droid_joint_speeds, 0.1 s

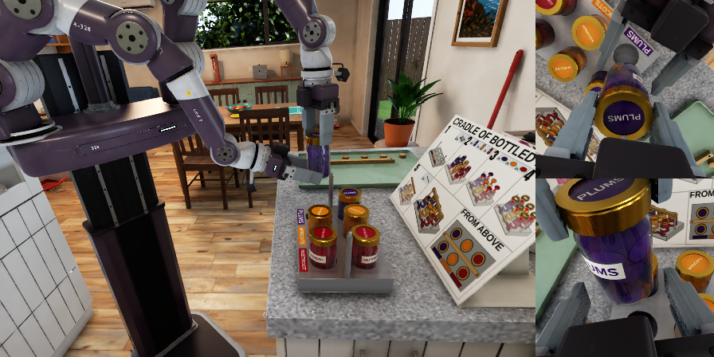R joints -53 43 58 57 0 -46 0, 418 294 179, 55 74 -38, 81 -59 0, 80. L joints 17 17 30 94 0 38 -126, 430 305 268, 1 0 -100, -94 33 -1, 56. Torso joints 946. Base. Camera 812 -250 480, -64 64 -43, 72 69 -6

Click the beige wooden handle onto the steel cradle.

[0.01, -0.56, 0.51, 0.60, -0.01, -0.55, 0.00, 0.15, 0.08, 0.22, 0.07, -0.10, 0.20, -0.12, 0.66, 0.52, 0.000, 0.000, 0.000, 0.00]
